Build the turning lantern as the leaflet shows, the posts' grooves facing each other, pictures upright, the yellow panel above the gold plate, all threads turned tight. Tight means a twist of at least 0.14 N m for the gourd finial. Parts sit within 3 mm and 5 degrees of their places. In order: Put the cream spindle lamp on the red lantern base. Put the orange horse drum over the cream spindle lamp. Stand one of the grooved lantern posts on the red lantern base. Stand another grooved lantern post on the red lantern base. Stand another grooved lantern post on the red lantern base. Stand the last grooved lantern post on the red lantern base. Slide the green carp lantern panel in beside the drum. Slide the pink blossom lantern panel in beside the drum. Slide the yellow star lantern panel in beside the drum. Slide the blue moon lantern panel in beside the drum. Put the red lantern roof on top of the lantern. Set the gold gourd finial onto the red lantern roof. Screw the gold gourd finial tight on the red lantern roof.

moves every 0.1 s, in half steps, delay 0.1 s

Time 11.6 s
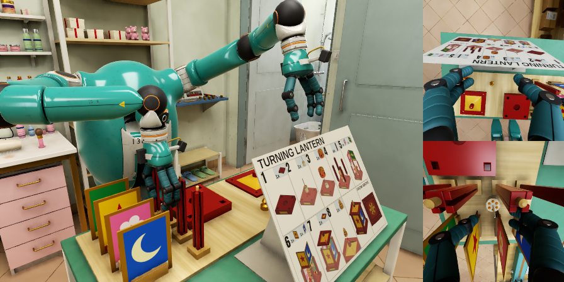C517 R463584390504600496568494427054t500464645i512535647m488535647e388523381 L552533407519596478422500437070t500545646i512457647m488457647e530491493

R501542498
R500542500
R500542500
R500542500
R501540498
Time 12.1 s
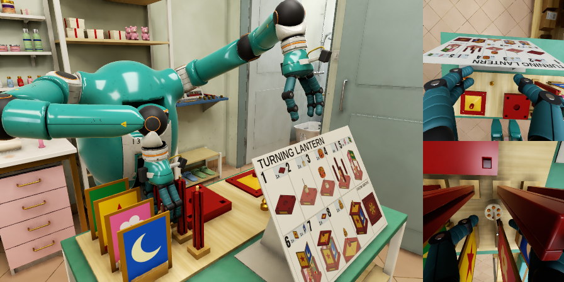C517 R464595390504600495568494427054t500464645i512535647m488535647e388530381 L552533407519596478422500437070t500545646i512457647m488457647e530491493

R500538500t500504501i500496500m500496500
R500532500i500495500m500495500
R500524500t500508500i500491500m500491500
R500512500t500512500i500488500m500488500
R500506500t500504499i500497499m500497499
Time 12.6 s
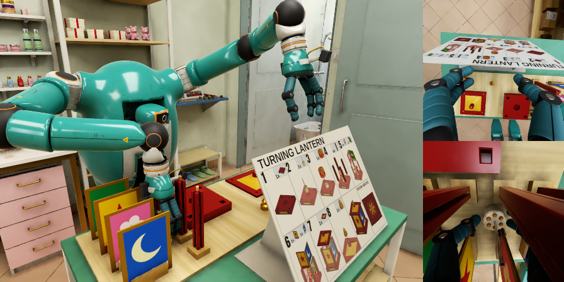C517 R464603390504600495568494427039t500472646i512527647m488527647e388534381 L552533407519596478422500437070t500545646i512457647m488457647e530491493

Rt500508498i500494498m500494498
Rt500511496i500493497m500492497
Rt500513496i500491497m500490497
Rm500489498
R500498500
R500492500i500492499 L503502508
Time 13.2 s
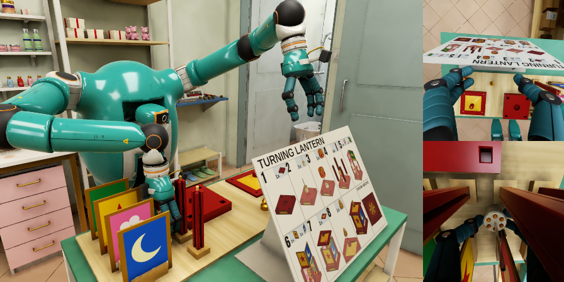C517 R464603390504600495568494427033t500475645i512524645m488526646e388534381 L552533407519596478422500437070t500545646i512457647m488457647e530491493

R500480500 L509510519504496502500t500504500i500495500m500495500
R500450500e499468497 L521532547506488505500t500508500i500491500m500491500
R500422500e499452497 L532556571510482511500
R501402503 L540576592511478514500
R501396503 L543588600513476515500
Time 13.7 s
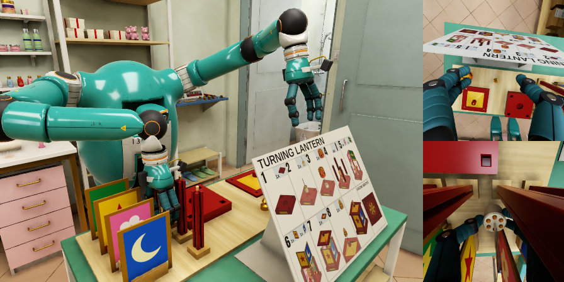C517 R464590390504600495568493427032t500476645i512523646m488526647e388525381 L557541418515598484429500430085t500551646i512449647m488449647e538495504

R500390500 L546594604513476515500
R500392500 L544592598513476515500
R501398503 L540594592511478514500
R504410511 L534592581508480512500
R514434528 L526590560507486510500
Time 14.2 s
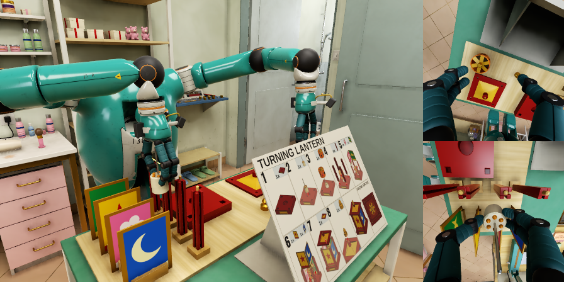C517 R464562391504600495568493427032t500476645i512523646m488526647e389512382 L568567445505600498446500416087t500552646i512448647m488448647e546505521

R522456545e534470511 L517588536504492506500e509530515
R527480556 L509574515501496503500
R530496564 L502554505
R531518569 L500534500
R531536569 L500516500500500500500
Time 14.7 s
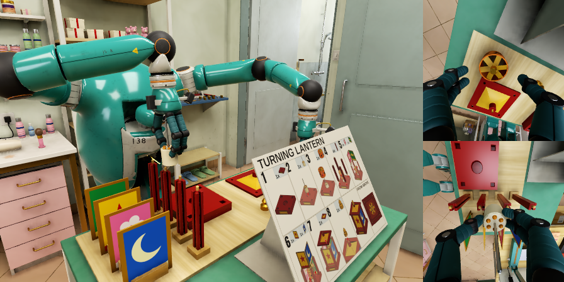C517 R471554405504600495568494427032t500476645i512523646m488526647e400509385 L571587453500600500451500413087t500552646i512448647m488448647e548512522

R533560568
R531578567
R530588564
R527590558e545544516 L500500500
R521592547e535544514
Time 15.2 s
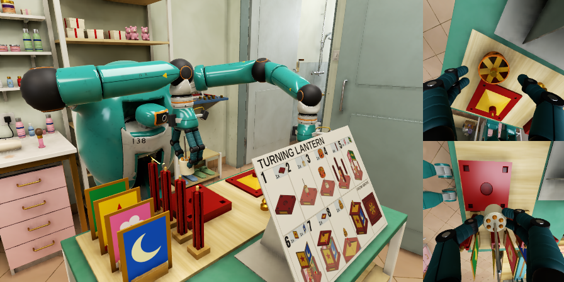C517 R479573422504600495568494427032t500476645i512522646m488526647e414519389 L571588452500600500451500413087t500552646i512448647m488448647e548512522

R514586533
R506568516
R502552505
R500532500
R500516500
